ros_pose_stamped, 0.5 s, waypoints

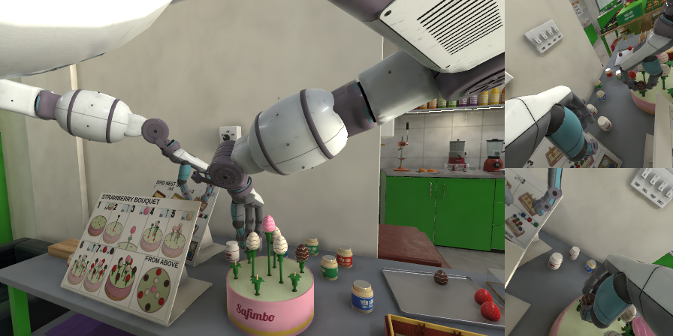R 643 -29 156, 1 1 -100, 99 -11 1, 23, tips 21 35 153, 34 76 154, 9 80 154. L 718 188 247, 0 0 -100, -71 70 0, 30, tips 21 -33 153, 34 -84 155, 9 -84 155. Base. Camera 34 -296 417, 92 37 -9, 37 -93 -2
right_pose: {position: {x: 0.6433, y: -0.0292, z: 0.1560}, orientation: {x: -0.744, y: -0.668, z: -0.008, w: 0.003}}
right_gripper: {position: 0.0225}
right_thumb: {thumb_x: 0.0213, thumb_y: 0.0351, thumb_z: 0.1531}
right_index: {index_x: 0.0338, index_y: 0.0760, index_z: 0.1544}
right_middle: {middle_x: 0.0091, middle_y: 0.0801, middle_z: 0.1542}
left_pose: {position: {x: 0.7182, y: 0.1879, z: 0.2475}, orientation: {x: -0.387, y: 0.922, z: -0.001, w: 0.001}}
left_gripper: {position: 0.0304}
left_thumb: {thumb_x: 0.0209, thumb_y: -0.0328, thumb_z: 0.1529}
left_index: {index_x: 0.0338, index_y: -0.0835, index_z: 0.1548}
left_middle: {middle_x: 0.0090, middle_y: -0.0835, middle_z: 0.1549}
base: {forward: 0.0000, left: 0.0000, turn_left: 0.000}

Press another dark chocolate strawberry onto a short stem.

right_pose: {position: {x: 0.6435, y: -0.0292, z: 0.1445}, orientation: {x: -0.744, y: -0.668, z: -0.008, w: 0.002}}
right_gripper: {position: 0.0075}
right_thumb: {thumb_x: 0.0227, thumb_y: 0.0461, thumb_z: 0.1503}
right_index: {index_x: 0.0328, index_y: 0.0703, index_z: 0.1526}
right_middle: {middle_x: 0.0089, middle_y: 0.0752, middle_z: 0.1523}
left_gripper: {position: 0.0307}
left_thumb: {thumb_x: 0.0210, thumb_y: -0.0334, thumb_z: 0.1530}
left_index: {index_x: 0.0335, index_y: -0.0832, index_z: 0.1548}
base: {forward: 0.0000, left: 0.0001, turn_left: 0.000}
